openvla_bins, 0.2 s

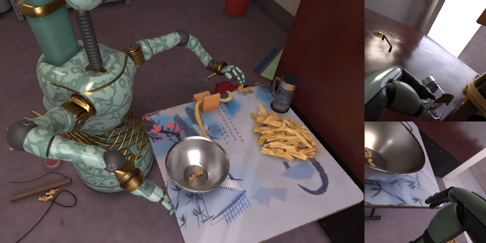R -78 234 755, -1 65 76, 90 33 -27, 81, tips 13 -10 103, 18 89 104, 3 90 105. L 254 -170 1142, 59 78 -21, -23 41 88, 0, tips 12 -35 104, 17 -44 106, 3 -44 105. Camera 789, 1 -65 -76

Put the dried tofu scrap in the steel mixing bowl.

128 128 128 128 128 128 255 128 128 128 128 128 128 128 128 128 130 121 112 145 118 136 0 128 128 128 128 128 128 128 129 127
